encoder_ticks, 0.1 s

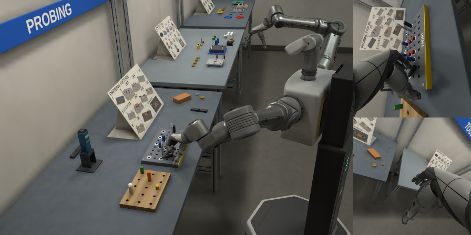R joints 9 111 18 122 99 -72 41, 508 -443 298, 0 0 -100, 100 0 0, 104, tips 9 -10 133, 25 112 135, 7 113 135, -11 113 131. L joints 19 115 -54 135 13 -28 54, 491 485 37, 26 43 -86, -85 53 0, 54, tips 11 -3 134, 16 -99 136, 7 -47 80, -11 -43 71. Torso joints 584. Base. Camera -357 1549 1000, 53 -70 -48, -81 -58 -5
2149,3306,2257,3433,3171,1231,2513,104,9,-10,133,25,112,135,7,113,135,-11,113,131,2261,3352,1435,3580,2201,1726,2658,54,11,-3,134,16,-99,136,7,-47,80,-11,-43,71,584,0,0,2048

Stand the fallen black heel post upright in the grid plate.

2149,3307,2257,3433,3171,1231,2513,104,9,-10,133,25,112,135,7,113,135,-11,113,131,2261,3352,1436,3580,2201,1726,2657,51,11,-5,134,16,-96,136,7,-46,79,-11,-43,71,584,0,0,2048
